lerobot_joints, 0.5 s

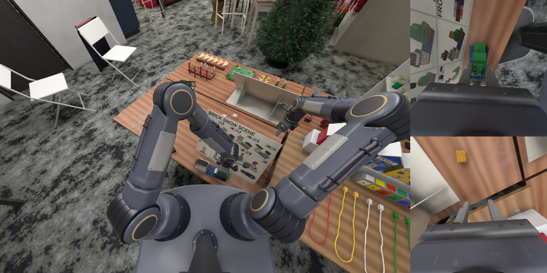R joints 33 39 9 84 -31 51 -42, 481 -439 171, 0 0 -100, 55 -84 0, 42. L joints -35 66 17 109 -57 37 -14, 281 -104 103, 0 0 -100, -92 39 0, 30. Torso joints 576. Base. Head 0 58. Camera 42 -2 835, 53 0 -85, 0 -100 0
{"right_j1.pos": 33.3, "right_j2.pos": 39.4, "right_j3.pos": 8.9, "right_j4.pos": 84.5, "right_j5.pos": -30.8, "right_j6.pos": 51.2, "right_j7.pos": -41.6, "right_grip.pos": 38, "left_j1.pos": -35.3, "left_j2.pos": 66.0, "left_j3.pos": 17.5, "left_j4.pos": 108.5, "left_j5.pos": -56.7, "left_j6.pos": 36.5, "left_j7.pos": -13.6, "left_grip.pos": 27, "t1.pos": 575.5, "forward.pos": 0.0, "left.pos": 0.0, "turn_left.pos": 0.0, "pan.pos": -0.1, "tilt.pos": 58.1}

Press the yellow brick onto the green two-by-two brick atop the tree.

{"right_j1.pos": 33.3, "right_j2.pos": 39.2, "right_j3.pos": 8.9, "right_j4.pos": 84.6, "right_j5.pos": -30.8, "right_j6.pos": 51.1, "right_j7.pos": -41.5, "right_grip.pos": 38, "left_j1.pos": -35.4, "left_j2.pos": 65.9, "left_j3.pos": 17.3, "left_j4.pos": 108.8, "left_j5.pos": -57.0, "left_j6.pos": 36.0, "left_j7.pos": -13.3, "left_grip.pos": 38, "t1.pos": 575.9, "forward.pos": 0.0, "left.pos": 0.0, "turn_left.pos": 0.0, "pan.pos": 0.0, "tilt.pos": 57.9}
